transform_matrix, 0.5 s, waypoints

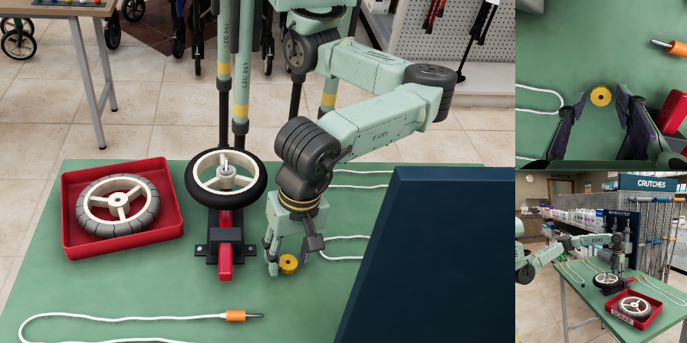R 740 -226 29, 0 0 -100, 0 -100 0, 49. Camera 1174 -445 670, -69 24 -68, 28 96 6
matrix: 1.000 0.002 0.000 0.740 0.002 -1.000 -0.003 -0.226 0.000 0.003 -1.000 0.029; gripper: 0.049

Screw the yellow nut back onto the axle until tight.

matrix: 1.000 0.001 0.000 0.740 0.001 -1.000 -0.003 -0.226 0.000 0.003 -1.000 0.023; gripper: 0.029
